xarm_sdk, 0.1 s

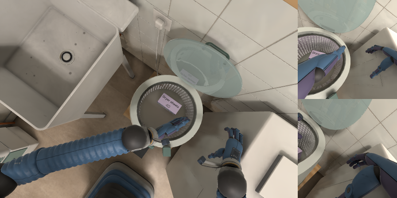R 794 -122 731, 0 0 -100, 100 0 0, 116, tips 15 -27 139, 23 111 142, 6 111 142, -11 111 137. L 696 13 777, -9 -91 -42, -80 -19 57, 32, tips 63 -120 84, 27 -161 112, 4 -172 117, -18 -162 112. Camera 725 199 1523, 6 5 -100, 59 -81 0
right.set_servo_cartesian([794.0, -122.5, 731.4, -179.9, 0.1, 90.0])
right.set_gripper_position(850)
right.move_thumb(15.0, -27.0, 138.7)
right.move_index(23.1, 110.7, 142.2)
right.move_middle(6.1, 110.9, 142.1)
right.move_ring(-10.6, 111.5, 137.5)
left.set_servo_cartesian([696.2, 12.7, 776.5, 126.0, -44.9, -32.7])
left.set_gripper_position(231)
left.move_thumb(62.9, -119.7, 83.9)
left.move_index(27.1, -160.7, 111.6)
left.move_middle(4.1, -171.9, 117.4)
left.move_ring(-18.0, -162.4, 112.2)

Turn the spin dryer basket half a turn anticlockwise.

right.set_servo_cartesian([793.8, -122.5, 730.8, -179.9, 0.0, 90.0])
left.set_servo_cartesian([695.9, 10.7, 748.0, 125.9, -44.9, -32.6])
left.set_gripper_position(230)
left.move_thumb(62.0, -120.1, 83.8)
left.move_index(27.2, -160.9, 111.5)
left.move_middle(4.0, -171.5, 117.7)
left.move_ring(-18.2, -161.9, 113.0)
